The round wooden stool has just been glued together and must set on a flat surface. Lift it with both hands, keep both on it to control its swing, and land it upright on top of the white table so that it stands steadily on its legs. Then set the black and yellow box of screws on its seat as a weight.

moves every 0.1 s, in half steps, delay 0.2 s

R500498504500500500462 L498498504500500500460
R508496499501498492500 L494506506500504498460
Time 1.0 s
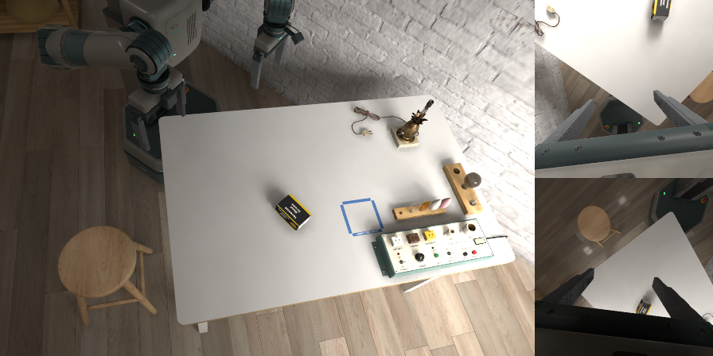C560 R465713400500600500556500583128e400686440 L535734477500600500445500417128e532682561

R520496493503496480500e492526478 L487518511502512496460
R537494481503492464500e483548463 L477534518502520494481
R550492472504490448500e474570448 L470548522501528492500
R562488465505490435500e470590440 L460560527501534490500
R567484461507490425500e467610432 L452572532501538490500
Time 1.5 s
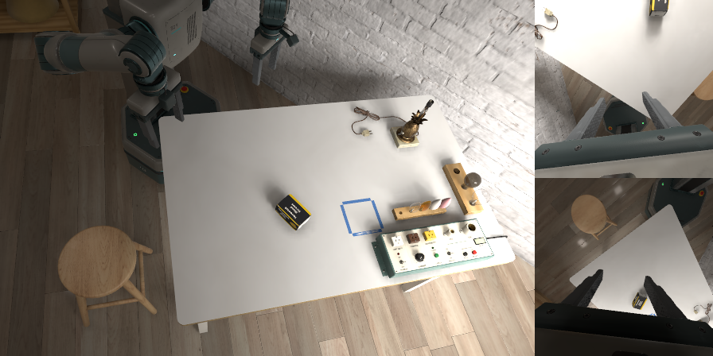C560 R468713398512599501553492585090e399688437 L533737478502600501439502421080e532682562

R567482461509490423500e471620432 L446580534501540490500
R561482462509492427500e477626437 L440584534501540492500
R552484466507494433500e484622443 L436586535502540494500
R544484471508496439500e492616450 L432586535500536498500
R536484473508496445500e499610458 L430586537500532500500
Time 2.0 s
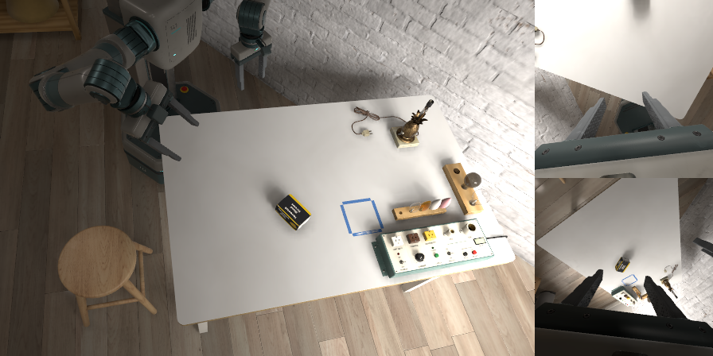C560 R482711391556582509536466587090e393708425 L523752484510600500421508439080e534680567

R530486476508498449500e503604464 L428584535500526506500
R526486478509498453500e510598469 L426582535501520510500
R523488478509498457500e512596475 L426578533501512516500
R521488480509498459500e515592479 L426574531504502522500
R519490481511500459500e521592478 L426568529506494528500
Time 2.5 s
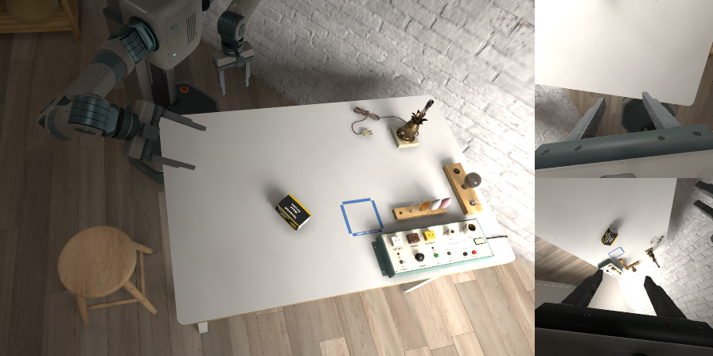C560 R489709385581557514520451585090e393730417 L509769490508600499411506456080e537681567

R517492479513500457500e519598483 L430560527508488529500
R514492477517500457500e523602486 L434552527510486531500
R508496475521500454500e513602489 L440546526510484531500
R498502474529500452500e502604498 L444544528510486531500
R488508471537502451500e482604503 L446542528510486531500
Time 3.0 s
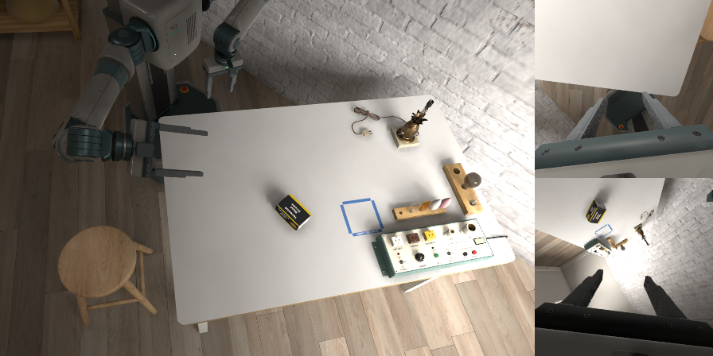C560 R493707380593531519504440580090e396748413 L495782495490599503413493451080e541688564

R468518472545502461500e455590513 L448540528510488531500
R450530478550502472500 L452538528508488529500
R435540485555500484500 L456538529508490529500
R425546493554500496500 L458538529506490528500
R422550502551500510500 L460536529506492528500
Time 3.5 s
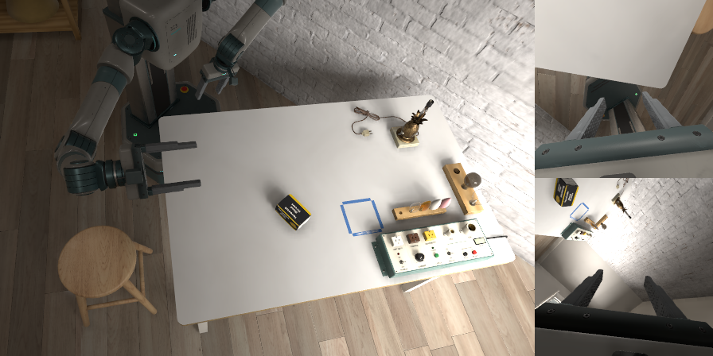C560 R488711374598499521486422561090e391767414 L485791500469595508421479443080e549697562

R418552508548500521500e414500532 L464534527504492526500
R419550512546500525500e436506527 L466532527504494526500
R421552514544502527500e454520523 L466532527502494526500
R423556514544504527500 L466534529500494526500
R423558516542504527500 L468534528498494526500
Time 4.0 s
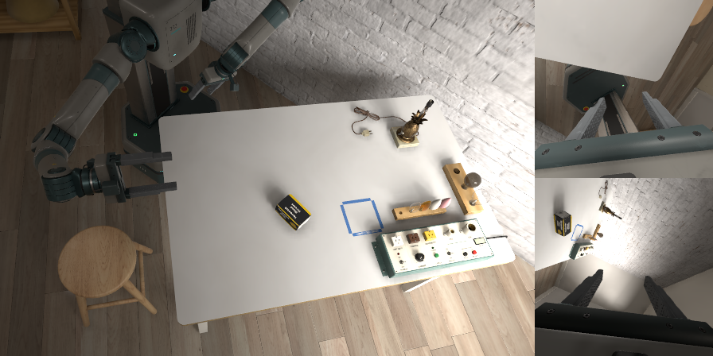C560 R472721374598499519493405530090e372770420 L478798505452587509429467438080e558708562

R415566518548508527500 L464538533496494530500e547576517
R401580521556510530500 L460542535494492534500
R389596522568516531500 L459546537491490537500
R379612525578520530500 L457550539487490539500
R378622527584526526500 L455554539483488539500
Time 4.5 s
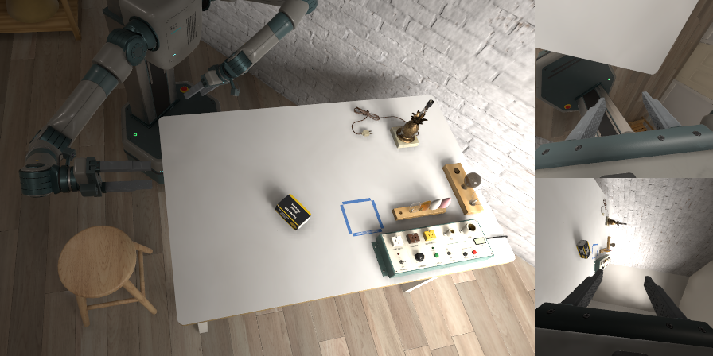C560 R456734376598511516512401497090e366779425 L470806510435576504440452436080e567722565

R380632529588528522500 L452556535481488539500
R384638530589530518500 L450558530477486538500
R390642532591532512500 L449560522475484536500
R396644534591532506500e459608601 L449562514472482532500
R404648535590534498500 L448564506470480530500
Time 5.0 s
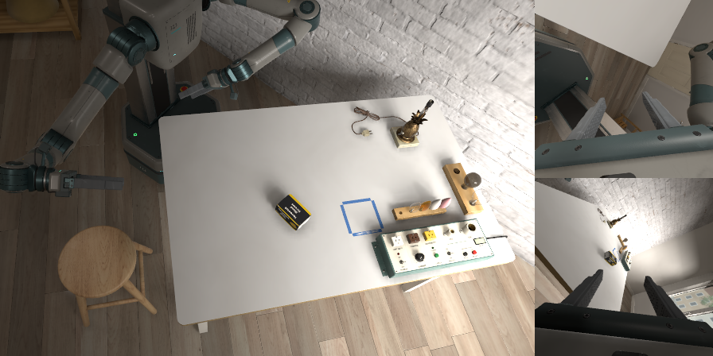C560 R432758381598519507520422441090e359800437 L461817517418556490461431439080e578747574

R410650535590534492500 L446566496468478526500
R416652536589532486500 L445566490466476525500
R421652538589532480500 L445568484465474521500
R423652542587530478500 L444570478465472517500
R425652543586530476500 L444570472465470513500e453616481
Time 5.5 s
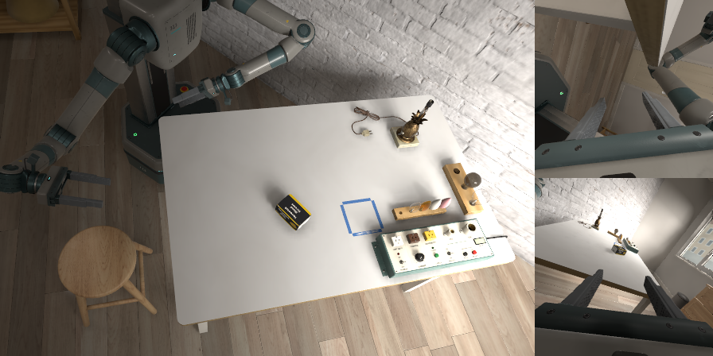C560 R415784387599515496502466406090e352822459 L452829517412536471482415450080e579777580

R425652545586528474500 L443572466465470509500
R427652549586528472500 L443572462466470506500
R430650555586528472500 L445574458466468502500
R434648559586528472500 L445574456466468500500
R438642563582526472500 L447572454468468498500
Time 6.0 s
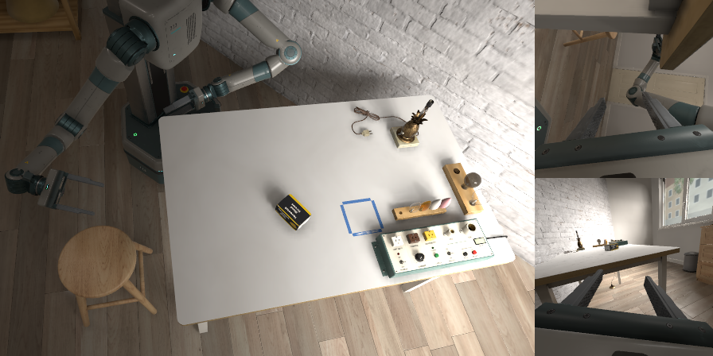C560 R399818396598504480480533408090e351838486 L439845510418516445499404472080e570802578

R446632564576524472500e512528611 L451568455472468498500
R454618561568522475500e515522599 L455560457476472496500
R462600557559520478500 L461550463480474495500
R472580550549516482500 L470540468482480495500
R481558537535512487500 L478532475488484497500
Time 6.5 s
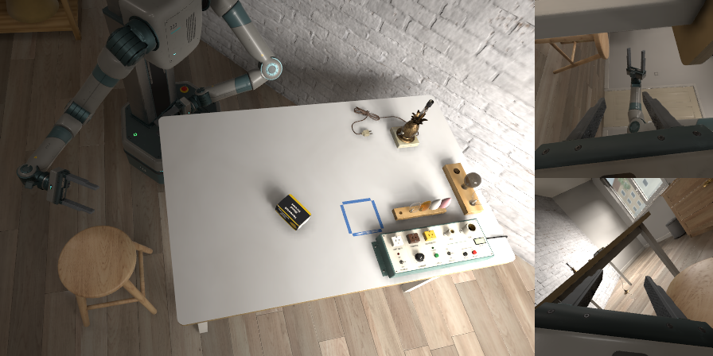C560 R388845408593500464478579443090e352844510 L429859501431504428502400493080e552827579

R490534525522508492500
R495514512510504497500 L494508494
hold
hold
hold
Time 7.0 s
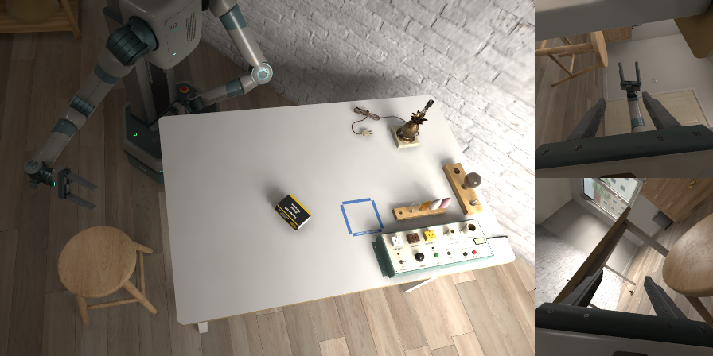C560 R384855413591501458481590461090e353846520 L426864497437500422500400500080e542836580

hold
hold
R500496502
L500498502
hold
R500496502
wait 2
R498502502 L500502502
R498514502e502518498 L500514502e500518500
R500532502e502536498 L500534502e498536500
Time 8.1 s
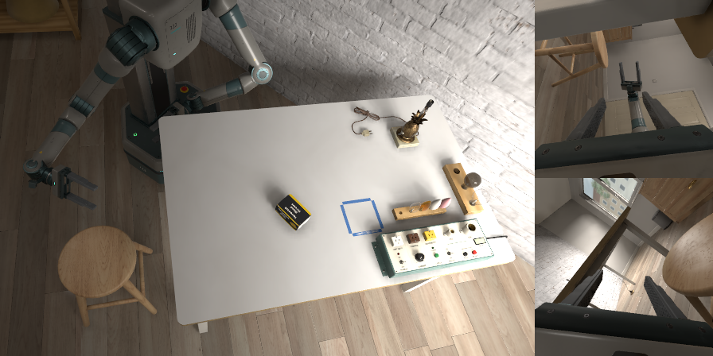C560 R384854413591502458480590461090e353846521 L426864497438500422500400500080e542836580

R500550500e502552498 L500552502e498552500
R500560500e502558498 L500562502e496560500
R500562502e502558498 L500564502e496560500
R500554502e500556498 L498556502e498558498
R500538502e498548500 L500538500e502548496
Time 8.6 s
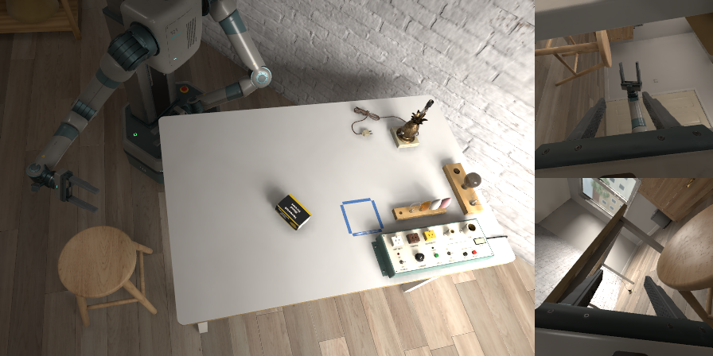C560 R384863413591502458480590461090e353852520 L426872497438500422500400500080e542843580

Le502528496
hold
L500500502
hold
hold
